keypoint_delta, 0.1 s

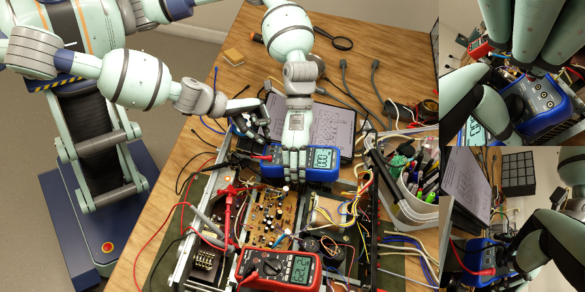R 146 702 646, 61 64 -47, 72 -20 66, 0, tips 18 37 124, 17 54 125, 6 45 62, -10 43 55. L 224 752 613, 26 96 -7, 26 1 97, 96, tips 15 12 123, 21 -106 124, 4 -106 125, -13 -107 122. Camera 879, 4 75 66, 100 -5 0

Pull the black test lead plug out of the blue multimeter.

R500500500t504518494i502484494m500500501r500500500 Lt500500500i500501500m500500500r500501500
